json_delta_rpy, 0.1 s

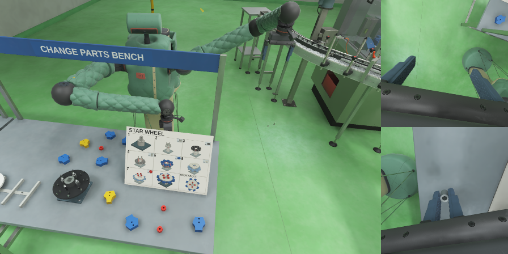R 555 195 62, 0 1 -100, 98 21 0, 16. L 418 737 514, 0 0 -100, 0 -100 0, 110. Base. Camera 1503 353 970, -75 -2 -66, -5 100 3

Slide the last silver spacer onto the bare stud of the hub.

{"right": {"position": {"x": 2.8, "y": -23.6, "z": 2.8}, "rotation": {"roll": 0.2, "pitch": -0.2, "yaw": 2.5}, "grip": 0.00}, "left": {"position": {"x": 0.0, "y": 0.6, "z": -0.3}}}
